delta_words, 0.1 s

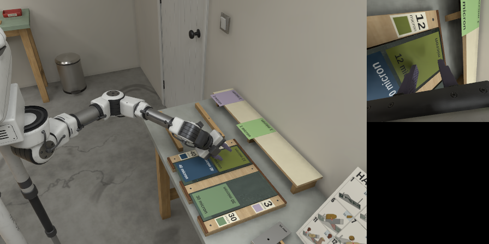R 170 846 876, 65 72 26, 66 -70 27, 42. Base. Camera 1732, 0 62 79, 100 -1 0

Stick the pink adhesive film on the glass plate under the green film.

R right 2 up 25 away 26 tipright 1
